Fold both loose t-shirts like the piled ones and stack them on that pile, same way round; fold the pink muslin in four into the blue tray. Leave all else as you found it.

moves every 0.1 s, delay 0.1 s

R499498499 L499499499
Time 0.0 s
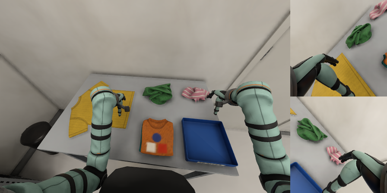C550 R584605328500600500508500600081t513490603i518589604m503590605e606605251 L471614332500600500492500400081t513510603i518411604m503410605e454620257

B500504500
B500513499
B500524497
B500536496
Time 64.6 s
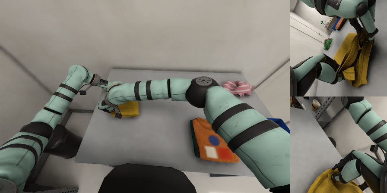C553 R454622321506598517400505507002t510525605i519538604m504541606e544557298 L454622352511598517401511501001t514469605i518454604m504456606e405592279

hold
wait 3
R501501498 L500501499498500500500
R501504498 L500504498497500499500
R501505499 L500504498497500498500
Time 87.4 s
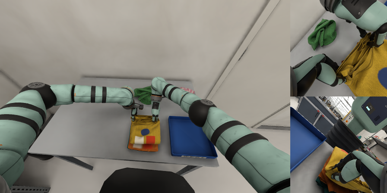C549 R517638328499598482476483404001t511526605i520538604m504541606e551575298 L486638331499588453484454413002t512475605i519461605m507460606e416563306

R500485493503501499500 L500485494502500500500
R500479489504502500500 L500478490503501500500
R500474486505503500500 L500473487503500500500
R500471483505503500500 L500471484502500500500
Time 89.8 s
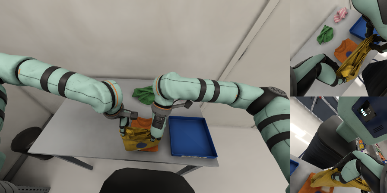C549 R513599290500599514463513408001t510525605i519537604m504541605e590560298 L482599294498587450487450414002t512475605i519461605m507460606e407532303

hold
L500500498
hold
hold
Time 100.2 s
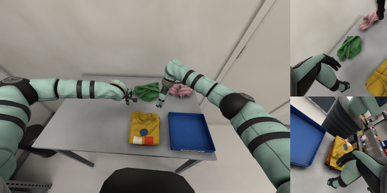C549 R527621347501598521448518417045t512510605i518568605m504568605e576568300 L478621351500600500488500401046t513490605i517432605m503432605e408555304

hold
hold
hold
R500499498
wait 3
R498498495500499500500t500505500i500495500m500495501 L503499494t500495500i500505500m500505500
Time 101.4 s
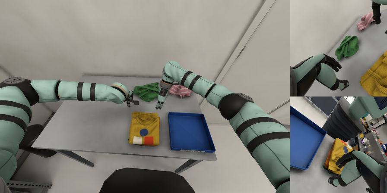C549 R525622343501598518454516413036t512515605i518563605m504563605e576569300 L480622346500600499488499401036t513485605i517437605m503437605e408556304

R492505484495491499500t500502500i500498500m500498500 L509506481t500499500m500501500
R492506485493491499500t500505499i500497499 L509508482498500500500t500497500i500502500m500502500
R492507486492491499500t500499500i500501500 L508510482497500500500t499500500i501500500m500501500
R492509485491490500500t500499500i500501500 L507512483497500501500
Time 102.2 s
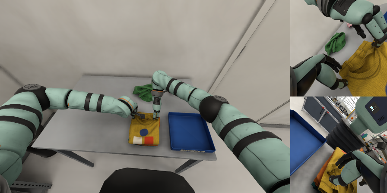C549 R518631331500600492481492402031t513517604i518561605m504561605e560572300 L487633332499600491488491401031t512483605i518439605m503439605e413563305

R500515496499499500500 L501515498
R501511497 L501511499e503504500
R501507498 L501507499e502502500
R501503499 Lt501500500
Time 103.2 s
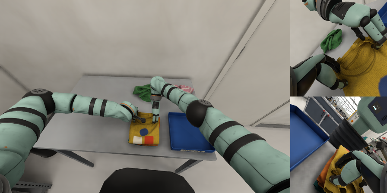C549 R517639331500599489483489402031t513517604i518561605m504561605e548575298 L487640332499599490488490401031t512483605i517439605m503439605e415568304

R501499496t500505500m500495500 L501501497i500505500m500505500
R501499496t500505500i500496500m500494500 L500501496t500495500i500506500m500505500
R501498496t500504500i500496500m500494500 L500501496t500494500m500505500
R501499496t500504500i500496500m500494500 L500501496i500506500m500505500
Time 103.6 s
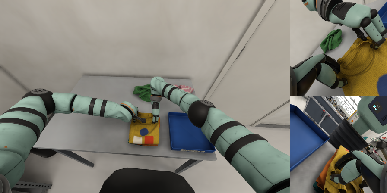C549 R517639330500599489483489402022t513523604i518557605m504556606e551575298 L487640332500599490488490401024t512480605i517442606m503444605e415568304

R501499496t500504500i500496500m500494499 L500500496t501494500i500507500m500505500
R501499496t500504500i500496500m500494499 L500500496t501493500i500508500m500505500
Rt500505500i500496500m500494499 L500500496t501493499i500508499m500506499
R501499497t500505500i500496500m500495500 L500500496t501492499i500509499m500506500
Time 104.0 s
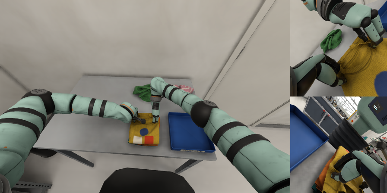C549 R517639329500599489483490402012t513527605i518552605m504550605e553576298 L487639331500599490488490401015t512476605i517447606m503449606e414568304

R501499496t500506500i500496500m500495500 L500500496t501492499i500509499m500505500
Rt500507499i500495500m500494499 Li500507499m500505500
Rt500508499i500495500m500493499 Lt500493499i500508498m500506499
Rt500504499i500495500m500498499 Lt500498499i500504499m500506499
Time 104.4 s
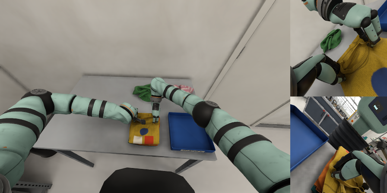C549 R517639328500599489483489402006t513529606i518548605m503547606e555576298 L487639330500599490488490401004t512471605i518454606m503455606e414568304

Ri500494499 Lt500496499
Ri500493499 Lt501490497i499507497m501503498
Ri500493499 Lt501484495i499510496m501504497
Lt502481494i499512495m501505497
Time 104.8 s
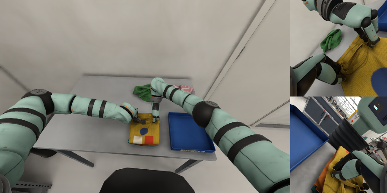C549 R517639328500599489483489402004t512529606i518544606m503546606e555576298 L487639330499599489488490401003t512472605i518456606m503458606e414568304

Rt502511497m500497499
Rt502517495i499494497m500495498
Rt503521493i498492496m501494497
hold
hold
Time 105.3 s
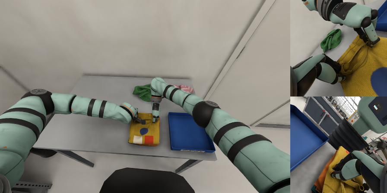C549 R517639328500599489483489402001t511529606i517540605m504545605e555576298 L487639330499599489488489401000t513470605i519457606m504457606e414568304

Rm500494498
hold
R501498498
R501495499501500500500 L501497499499500500500
R501491499502500500500 L501492499498500500500
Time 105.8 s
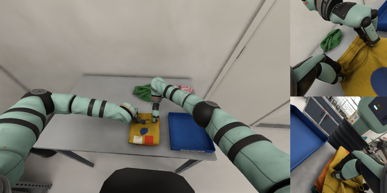C549 R517639328500599489483489402001t510530605i516542605m504545606e555576298 L487639330499599489488489401000t513470605i519457606m504457606e414568304

R501488500503500500500 L501488501497500500500
R501486501503500500500 L501486503496500500500
R502488504503500500500 L501489507493500500500
R502492507504500500500 L501492512491500501500
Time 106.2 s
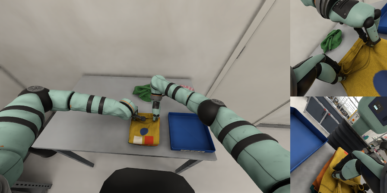C549 R517634329500600493483493402001t510530605i516542605m504545606e560575299 L487635330500599485488485402000t513470605i519457606m504457606e414564305

R503495510504500500500 L500495515490500501500
R503497512504500500500 L501497517489500500500
R502501511504500500500 L501501514490500500500
R501505508504500500500 L501505510492500500500
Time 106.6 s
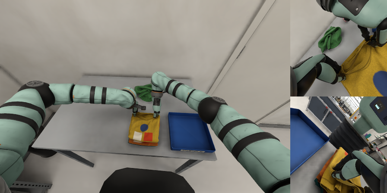C549 R518633334500600499483499401001t510530605i516542605m504545606e558573299 L487634336499595469488470405000t513470605i519457606m504458606e417561307

R501506505 L500506507494500500500
R501505502502500500500 L501505504496500500500
R501502500 L501502501498500500500
L500500499
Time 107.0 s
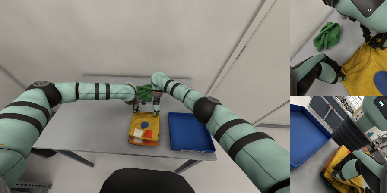C549 R519635337500600503483503402001t510530605i516542605m504545606e555573299 L487636340499592460488460409000t513470605i519457606m504458606e420562308

hold
hold
R501499497 L501499498
L500500497
R501500497 L500501495
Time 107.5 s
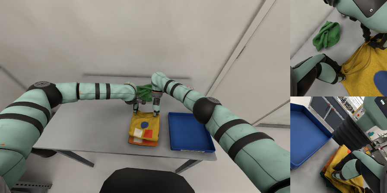C549 R519636337500600503483503402001t510530605i516542605m504545606e555573299 L487637340499591459488459409000t513470605i519457606m504458606e420563308

R501501496 L500501494
R501501496 L500501493
R501500496 L500502493
R501500496 L499501495
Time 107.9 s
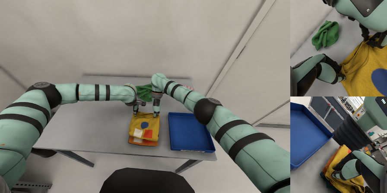C549 R519637336500600503483503402001t510530605i516542605m504545606e556574299 L487638338499591459488459409000t513470605i519457606m504458606e419563307

L500500496
hold
L500499498
hold
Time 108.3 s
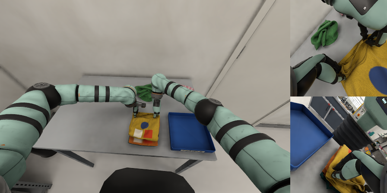C549 R519637336500600503483503402001t510530605i516542605m504545606e556574299 L487638336499591459488459409000t513470605i519457606m504458606e419564307

hold
R500499498501500500500 L500499499503500500500i497510496
R500499499503501500500t503512496i501497499m500500499 L500499500506500500500t501490496i498503498m499499498
R501498499503501500500t503498499i502512502m500509500 L501499500507500500500t500503499i499491500m499489500
R502498500503501500500t502489499i501518500m500512499 L501499501507500500500t500512499i500484500m500483500
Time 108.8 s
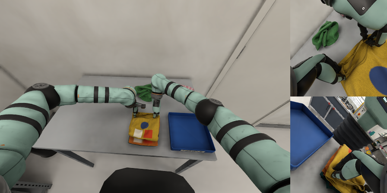C549 R518637336500600505482505402001t510530605i516542605m504545605e558575298 L487639337499593463488463408000t513470605i518457606m504457605e418564307

R502499501503501500500t502486499i501518499m500514499 L500499502507500500500t500514500i500483500
R501499501504501500500m500510500 L500499502507500500500t500513500m500490500
R500499502504501500500t500495500i500505500 L501499502507500500500t500505500i500492499m500496500
R501498502504501500500 L501499502507500500500
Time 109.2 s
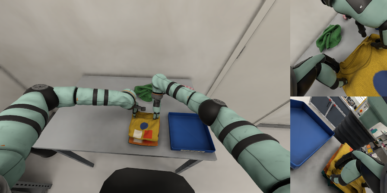C549 R519637337500599510481510402028t513519604i518560605m504559605e560575298 L487639338499596473488473404028t513481604i518441605m504441605e417565306

R501498502503500500500 L501499502507500500500
R501499502503501500500 L501498503506500499500i500501500
R501499503504501500500 L501498504506500499500t500499500i500502501e500500500
R501499504505501500500 L501499505507500500500t500498500i500499501
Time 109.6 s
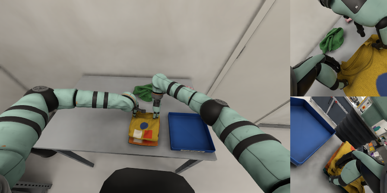C549 R519637339501599515480515403032t513517604i518562606m504562605e562575299 L487639340500599483488483402033t513483604i518437605m504439605e416566305

R501499505505501500500e503496502 L501499506507500500500t500493499i500502500m500502499
R501498506505501500500m500499501e502496502 L500499507508500500500t501488498i500505499m500504499
R501498507505501500500i500499500e500499499 L500499508508500500500t500501500i500502500m500499500
R501499507506500500500e500499500 L500499509507500500500t500505501
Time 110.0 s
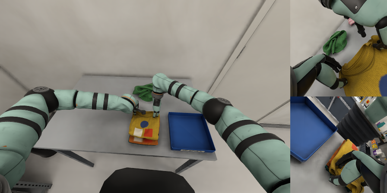C549 R519637342501597522478522405032t513517604i518562606m504562605e564574299 L487639344500600494488494401026t513478604i518439605m504441604e416567305

R501499506505500500500m500499500e500499500 L500499508506500500500t499508501
R501498506504501501500 L500499507505500500500t499505501
R502498505503502501500 L500499505504500500500
R502498503502503500500m500500499 L499498502
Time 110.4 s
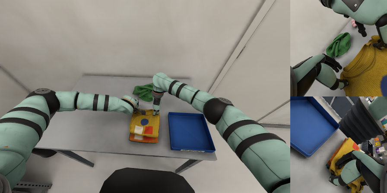C549 R519637346501596529478529407031t513517604i518561606m503561606e564574299 L487639348500600503488503401033t513484605i518439605m503439605e417568305

R503495501500504501500 L498496500t500499500
R505491501499506502500 L497492500t500497499
R507487500499508502500 L495488500
R508483500498511503500 L494484499
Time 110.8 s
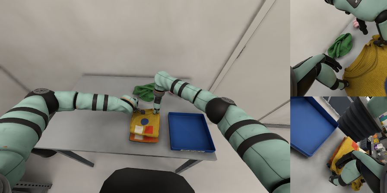C549 R521635347501595530471529409031t513517604i518561606m504561605e567573299 L486637349500600505488505401034t513485605i518439605m503439605e416568305

R510479500497513504500 L493480499499500500500t500499500
R512477499496514504500 L492478499498500500500
R513476499495515505500 L492476499497500500500
R512477499495515505500 L492477499496500500500
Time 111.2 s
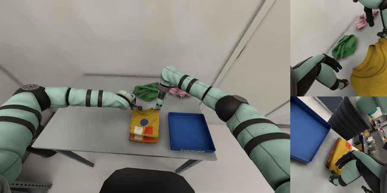C549 R525627347502597526453523415031t513517604i518561606m504561605e575570299 L483629349500600503488503401032t513483604i518439605m503439605e412562304

R508485499497509503500 L495486500e497486501
R503494499499503501500 Le502493502
L500498499
R500499499
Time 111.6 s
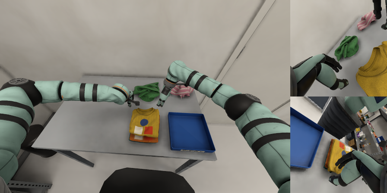C549 R528621347500598521440517422031t513517604i518561606m504561605e580568299 L481624349500600500488500401031t513483604i518439605m503439605e409557304

hold
L500498499
L499498499
hold
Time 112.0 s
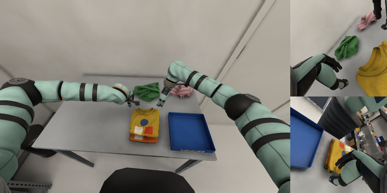C549 R528621347501598521440517422031t513517604i518561606m504561605e580568299 L481624349500600500488500401031t513483604i518439605m503439605e409557304

hold
hold
R500498498499503500500t500495500i500506500m500506500 L501498498500501500500t500505500i500494500m500494500
R500497496498506501500t500494500 L502497495t500506500
R500496494497509501500 L502497493500502500500t500505500i500495500
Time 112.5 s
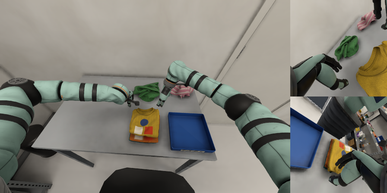C549 R528621347501598520439516423033t513516604i518562606m503562605e580568299 L481624349500600500488500401034t513484604i518438605m503437605e409556304

R500496494497512501500 L503497492
R500496493496514502500 L504498490500502500500
R499496492496515502500 L504498489500503500500
R499497492496515502500 L503497490500503501500
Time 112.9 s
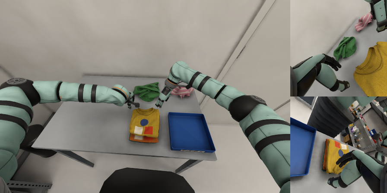C549 R528620345502599515426512434043t512512604i518567606m503567605e585569297 L482623345500600500485500401043t513488604i518433605m503433605e409556304

R499497492496514502500 L503497490500503501500
R499497492496514502500 L503498490500503500500
R498497492497515502500 L503498490
R498497492497515502500 L503498490500502500500
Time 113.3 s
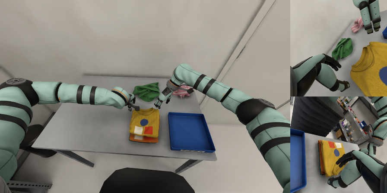C549 R527619341502600508413506452043t513511604i518567606m503567605e590570295 L483623341500600500480500402043t513488604i518433605m503433605e408556304

R498498492497515502500 L504498490500503500500
R498498492498515502500 L503498490500503500500
R498498492498515501500 L503498490500503500500
R497498491498515501500 L503498491500502500500
